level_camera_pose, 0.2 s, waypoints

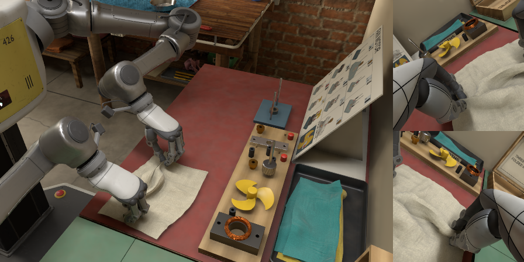R -139 655 519, 6 100 5, 92 -3 -39, 0, tips 17 41 135, 26 54 136, 8 57 137, -11 52 132. L -81 638 673, 1 100 -6, -92 3 39, 0, tips 18 -48 132, 24 -62 135, 7 -62 133, -11 -59 132. Base. Camera 677, 0 63 78, 100 -1 0
R465664380506600505592497461000t500500500i500500500m500500500r500500500 L480660418501600494408503539000t500500500i500500500m500500500r500500500 B500500500

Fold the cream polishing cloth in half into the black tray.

R465661380t504533485i495482492m498488494 L480658418t502481491i498515494m500502499
